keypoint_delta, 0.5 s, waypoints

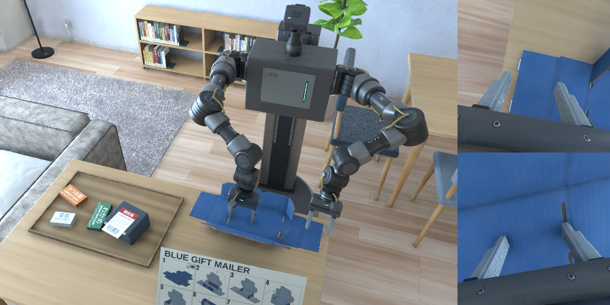R 66 1211 914, -4 99 -14, -95 0 30, 78. L 343 1168 831, -22 88 -43, -94 -9 32, 64. Base. Camera 1227, 1 69 73, 100 -1 0

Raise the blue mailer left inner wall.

R500510502507500502497500500 L501542497498499502498501502 B500500500
